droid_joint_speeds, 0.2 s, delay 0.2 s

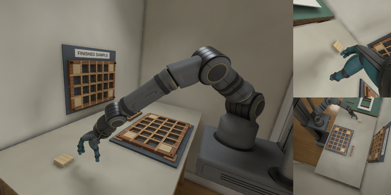R joints -56 54 -27 83 -12 19 57, 543 292 866, 0 0 -100, 100 -3 0, 68, tips 13 -1 105, 20 79 106, 5 79 106. Torso joints 581. Base. Camera 181 630 1236, 39 -88 -27, -90 -43 9

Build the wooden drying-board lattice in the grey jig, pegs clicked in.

[-0.03, -0.02, -0.02, 0.04, 0.00, -0.01, 0.02, 0.16, 0.000, 0.000, 0.000, 0.000, 0.000, 0.000, 0.000, 0.000, 0.000, 0.000, 0.220, 0.043, 0.00]
